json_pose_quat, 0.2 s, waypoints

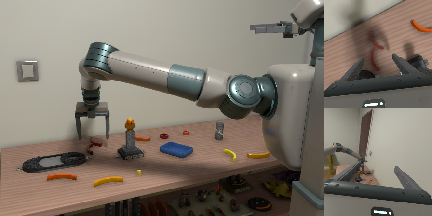R 556 -8 544, 26 96 -7, 96 -26 8, 128. L 565 705 64, 26 0 -97, -1 -100 0, 108. Base. Camera -807 608 552, 96 -15 -25, -15 -99 2
{"right": {"position": [0.556, -0.008, 0.544], "rotation": [0.393, -0.564, -0.467, -0.557], "gripper": 0.128}, "left": {"position": [0.565, 0.705, 0.064], "rotation": [0.001, 0.991, -0.004, 0.130], "gripper": 0.108}, "base": [0.000, 0.000, 0.000]}

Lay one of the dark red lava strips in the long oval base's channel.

{"right": {"position": [0.556, -0.008, 0.543], "rotation": [0.392, -0.563, -0.467, -0.557]}, "left": {"position": [0.564, 0.708, 0.065], "rotation": [-0.023, 0.976, 0.151, 0.155]}}
